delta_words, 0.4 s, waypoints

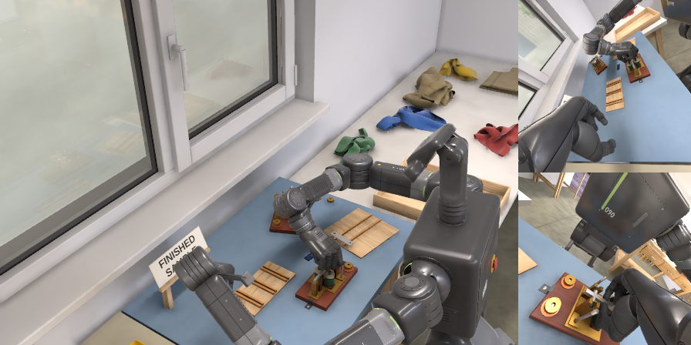R 154 1105 1194, 7 99 -10, 78 -11 -62, 0, tips 18 36 107, 19 55 107, 7 45 65, -10 42 57, -22 41 53. L -115 975 954, 0 100 1, -25 1 -97, 17, tips 15 -24 124, 15 -69 126, 7 -43 74, -10 -40 66, -21 -40 59. Base. Camera 1167, -2 54 84, 100 4 0

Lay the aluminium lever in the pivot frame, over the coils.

R right 0 open 4t500496501i499504500m500500500r500500500l500500500 L right 0 open 1t500500500i500500500m500500499r500500500l500500500 B500500500
